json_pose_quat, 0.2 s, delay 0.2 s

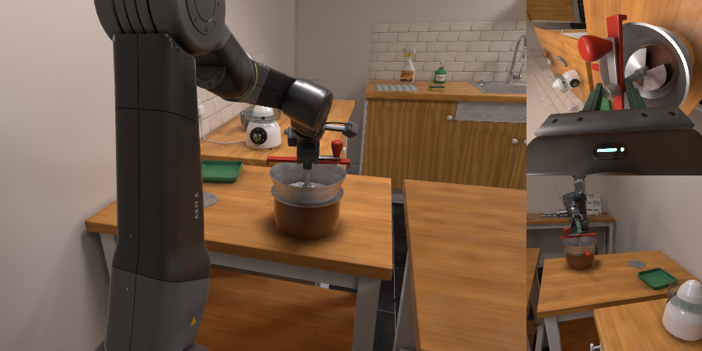R 650 -48 1095, 68 16 -71, -70 -15 -70, 41. Base. Camera -181 -243 1398, 86 32 -38, 34 -94 -2
{"arm": {"position": [0.650, -0.048, 1.095], "rotation": [0.298, -0.723, 0.578, -0.234], "gripper": 0.041}, "base": [0.000, 0.000, 0.000]}

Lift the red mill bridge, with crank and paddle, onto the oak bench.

{"arm": {"position": [0.650, -0.049, 1.170], "rotation": [0.298, -0.723, 0.576, -0.238], "gripper": 0.034}}
